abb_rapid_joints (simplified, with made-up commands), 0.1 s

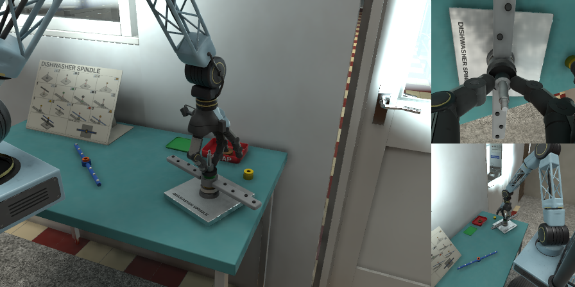R joints 48 31 28 121 -27 31 9, 568 -230 131, 5 -1 -100, 98 -17 5, 19, tips 0 -23 176, 30 98 175, 0 19 178, -30 98 174. Torso joints 520. Camera -197 -794 669, 73 52 -45, 58 -81 1
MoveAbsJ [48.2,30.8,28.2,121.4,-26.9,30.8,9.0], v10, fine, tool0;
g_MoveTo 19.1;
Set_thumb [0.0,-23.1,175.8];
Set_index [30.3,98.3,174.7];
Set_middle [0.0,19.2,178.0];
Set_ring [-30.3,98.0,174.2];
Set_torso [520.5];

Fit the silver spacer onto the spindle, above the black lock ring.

g_MoveTo 18.8;
Set_thumb [0.0,-24.2,175.8];
Set_index [30.3,99.0,173.9];
Set_middle [0.0,20.3,178.0];
Set_ring [-30.3,97.7,174.7];
